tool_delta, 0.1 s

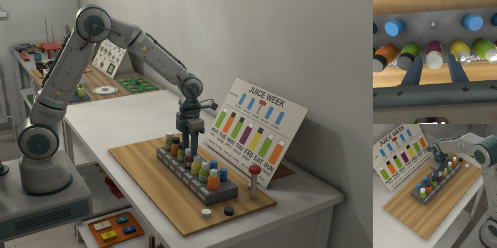R 16 614 1255, 0 100 0, 49 0 -87, 44. Base. Camera 1576, 0 38 92, 100 -1 0

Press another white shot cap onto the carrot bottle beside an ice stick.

R493521481500500500500 B500500500
